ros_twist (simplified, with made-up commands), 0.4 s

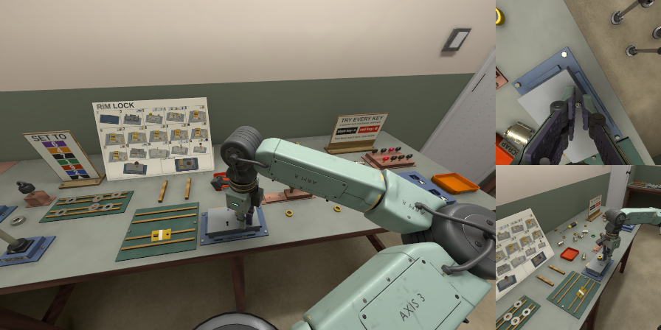R 539 -52 55, 0 0 -100, -85 53 0, 8. Base. Camera 241 -14 491, 78 -13 -61, -16 -99 0

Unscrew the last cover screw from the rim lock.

twist: {linear: {x: 0.011, y: -0.002, z: 0.000}, angular: {x: 0.01, y: 0.01, z: 1.98}}
gripper: {position: 0.014}
cmd_vel: {linear: {x: 0.000, y: 0.000}, angular: {z: 0.000}}
